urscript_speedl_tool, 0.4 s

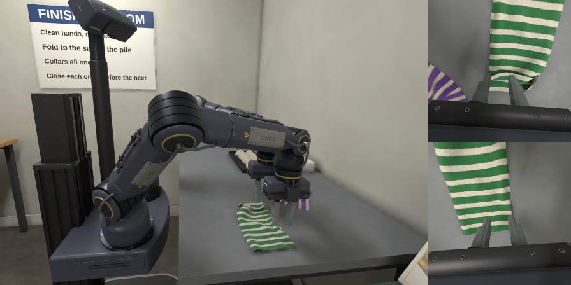R 191 344 561, -3 100 -1, 99 3 13, 29. L 169 345 704, -3 100 -1, -99 -3 -16, 30. Base. Camera 401, 0 22 97, 100 -1 0

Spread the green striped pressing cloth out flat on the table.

speedl(in_tool([-0.028, -0.013, -0.003, -0.02, 0.00, 0.46]), a=5) # right
rq_move(181) # right
speedl(in_tool([0.003, 0.017, -0.007, 0.01, 0.03, -0.47]), a=5) # left
rq_move(192) # left
set_base([0.000, 0.000, 0.000])
